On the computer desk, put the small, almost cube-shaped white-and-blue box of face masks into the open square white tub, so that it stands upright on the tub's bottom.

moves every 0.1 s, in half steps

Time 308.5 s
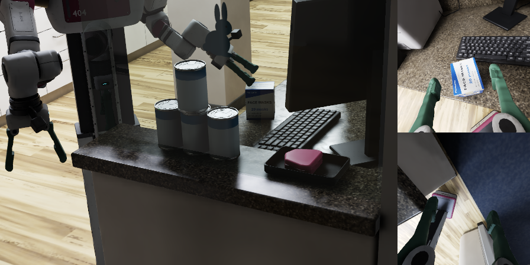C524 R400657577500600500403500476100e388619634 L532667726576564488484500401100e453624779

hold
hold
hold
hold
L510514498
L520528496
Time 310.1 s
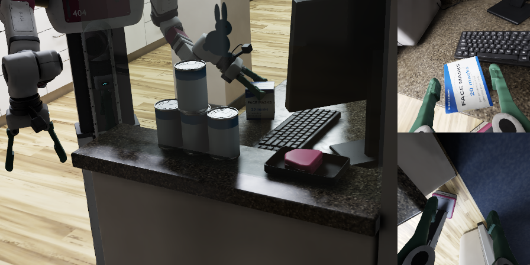C524 R400657577500600500403500476100e388619634 L539678725576564489485500401100e465627779

L500500500500502500500
L500500500
hold
hold
hold
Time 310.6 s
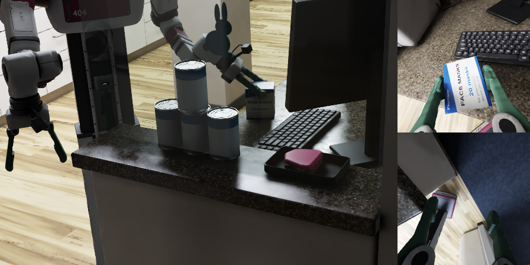C524 R400657577500600500403500476100e388619634 L539678725576564488484500401075e465627779

hold
L500496498
L498476492
L497456478
L493450450500504500500
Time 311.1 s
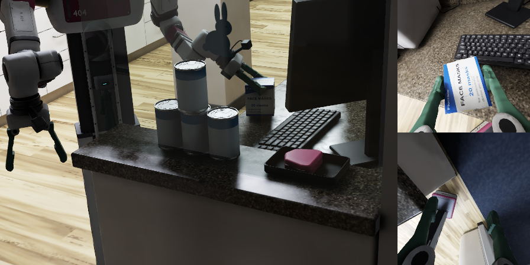C524 R400657577500600500403500476100e388619634 L539673723576564488484500401074e465628779

L489450421500508500500
L487458402500508500500
L486466397500508500500
L488468396502508500500
L488466396500510500500
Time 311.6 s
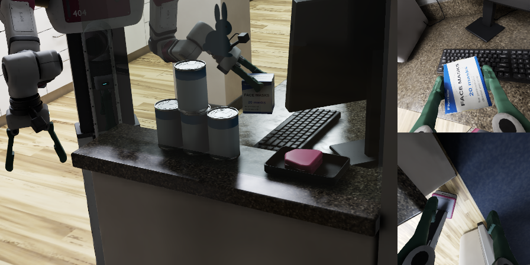C524 R400657577500600500403500476100e388619635 L536662697575564483477501403074e463646754

L486466397500510500500
L487468399500508500500
L487468399498508500500
L486468397498510498500
L486468397500510500500
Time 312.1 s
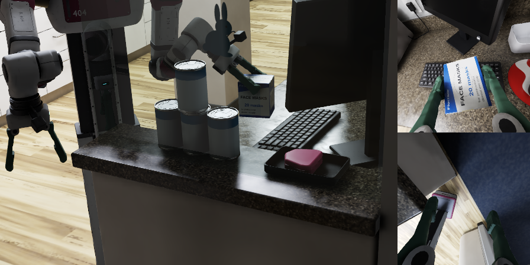C524 R400657577500600500403500476100e388619635 L532653668573564476468501405074e464653721

L487466399500510500500
L488466398498510500500
L490470398498510500500
L494476397498510500500
L500480396498512500500
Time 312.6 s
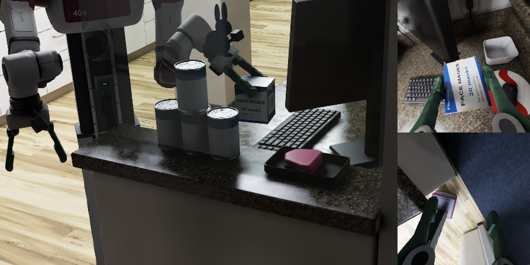C524 R400657577500600500403500476100e388619635 L529644640570564470460501408074e470649696

L511488397500512500500
L520496400500514500500
L526504402498514500500
L533512405498514500500
L538518410498514500500
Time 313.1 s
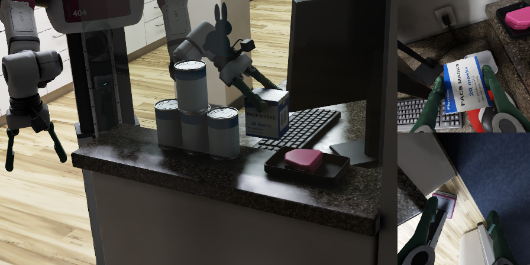C524 R400657577500600500403500476100e388619635 L535644611567564463450502413074e483641680

L543524415498514500500
L546526421498514500500
L546526427498514500500
L537524441496512501500
L526518458496508501500
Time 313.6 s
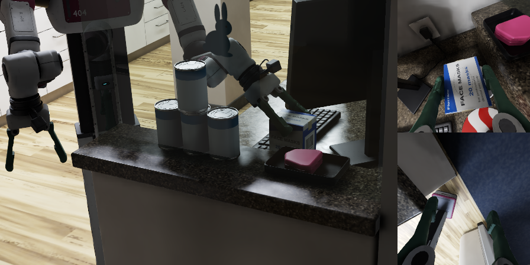C524 R400657577500600500403500476100e388619635 L547650590562564455441501420074e493630670

L512508481
L503502497
hold
hold
hold
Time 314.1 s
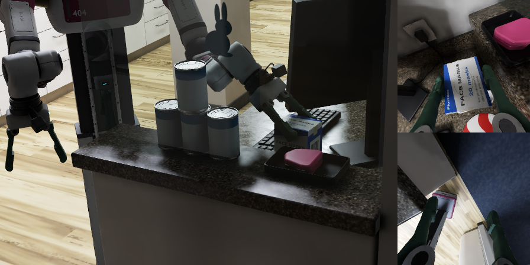C524 R400657577500600500403500476100e388619634 L548651588561564454439500421074e494628669

hold
L500502500
L500502500
L500500500
hold
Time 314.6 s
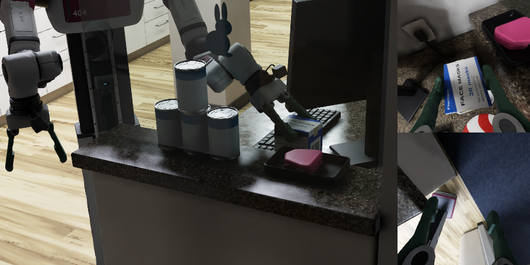C524 R400657577500600500403500476100e388619634 L549652587561564453439500421074e494628669

hold
hold
L504518501
L509536502
L507548505
L503556503
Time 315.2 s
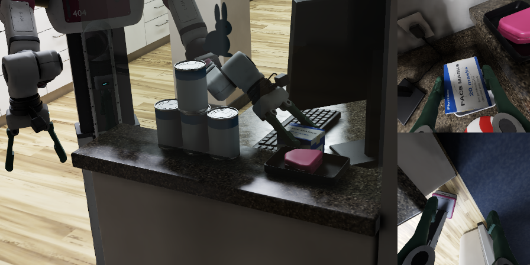C524 R400657577500600500403500476100e388619634 L550659588561564454439500420074e494629669

L500560502500500502500
L498556500
L498550500500500500500
L498544500
L498532500
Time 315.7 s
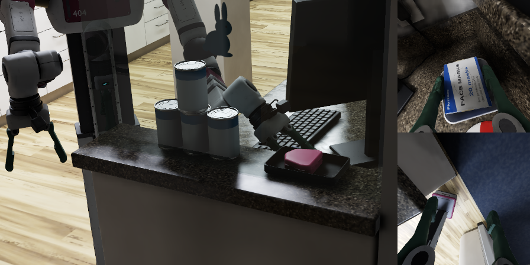C524 R400657577500600500403500476100e388619634 L550674588561564454440500420074e493628668

L500520500
L500510502
hold
hold
hold
L500500500500500500514
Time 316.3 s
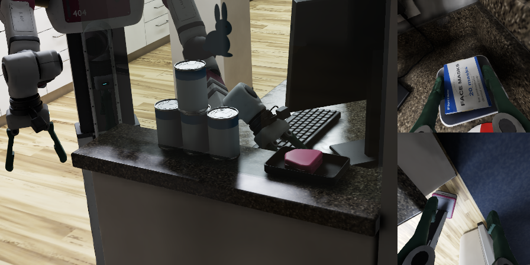C524 R400657577500600500403500476100e388619634 L550677588561564454440500420074e493627667

hold
hold
hold
hold
hold
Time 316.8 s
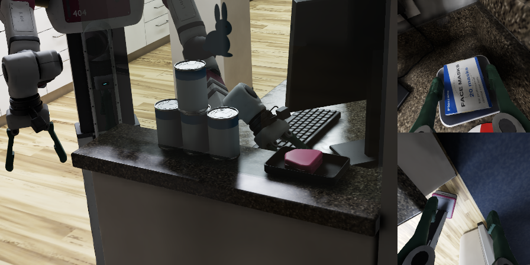C524 R400657577500600500403500476100e388619634 L550677588561564454440500420088e493627667

L498498500
L486488509
L472476520
L456462534
L446454542
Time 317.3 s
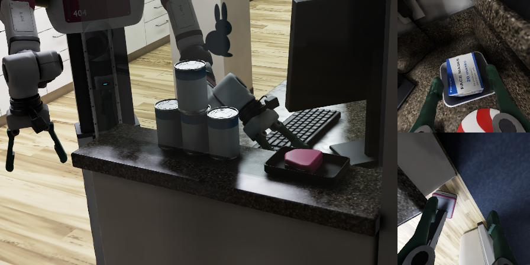C524 R400657577500600500403500476100e388619634 L543670593561564453439500421088e490635674

L443452547
L446454542
L460464531
L474476522
L486488511
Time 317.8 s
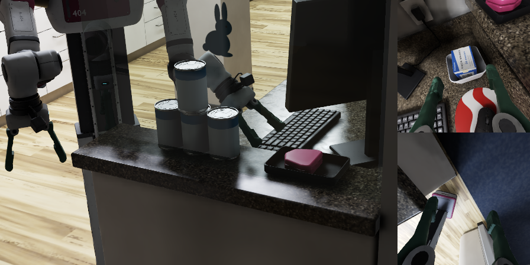C524 R400657577500600500403500476100e388619634 L531660602561564453439500421088e481642682

hold
hold
hold
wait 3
L498498500
hold
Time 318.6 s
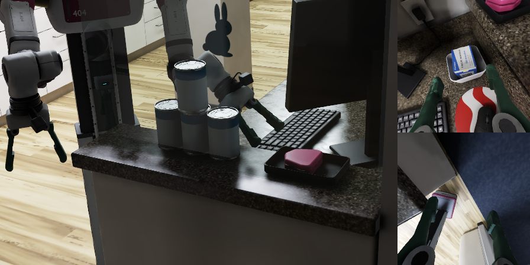C524 R400657577500600500403500476100e388619634 L531660602561564454440500420088e480642682

hold
hold
hold
hold
hold
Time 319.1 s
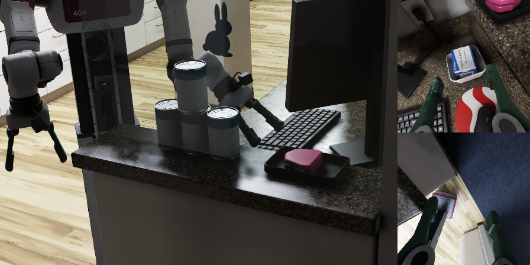C524 R400657577500600500403500476100e388619634 L531660602561564454440500420088e480642682

hold
hold
hold
hold
hold
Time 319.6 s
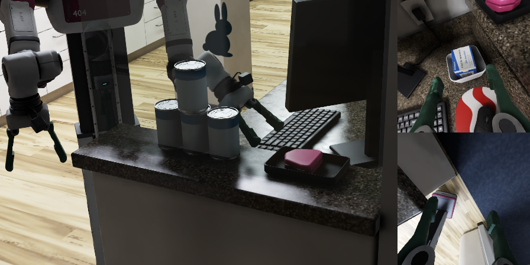C524 R400657577500600500403500476100e388619634 L531660602561564454440500420088e480642682

done
